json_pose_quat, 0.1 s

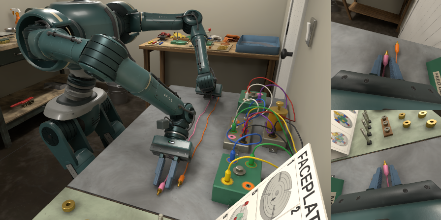R 459 -322 15, 1 -79 -62, -100 -1 0, 22. L 456 317 15, 0 79 -61, 100 0 0, 22. Base. Camera 657 -809 484, -33 84 -44, 93 36 0
{"right": {"position": [0.459, -0.322, 0.015], "rotation": [0.307, 0.638, -0.634, 0.311], "gripper": 0.022}, "left": {"position": [0.456, 0.317, 0.015], "rotation": [0.312, -0.632, -0.636, -0.314], "gripper": 0.022}, "base": [0.000, 0.000, 0.000]}

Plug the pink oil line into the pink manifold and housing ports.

{"right": {"position": [0.459, -0.322, 0.013], "rotation": [0.306, 0.639, -0.634, 0.310]}, "left": {"position": [0.456, 0.317, 0.013], "rotation": [0.311, -0.634, -0.636, -0.312]}}
